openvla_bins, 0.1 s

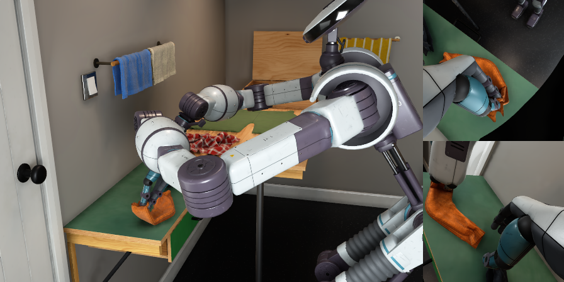R -163 104 1698, 2 95 31, -95 12 -30, 61, tips 21 17 153, 30 99 154, 6 98 154. L -207 194 1477, -37 89 -25, -47 -41 -78, 0, tips 21 -47 153, 31 -64 155, 7 -60 154. Base. Camera 1491, -2 -95 -31

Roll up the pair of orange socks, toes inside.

128 128 128 128 128 128 131 128 128 128 128 128 128 128 128 128 131 128 132 119 125 135 0 128 128 128 128 128 128 128 128 128 128 128 128
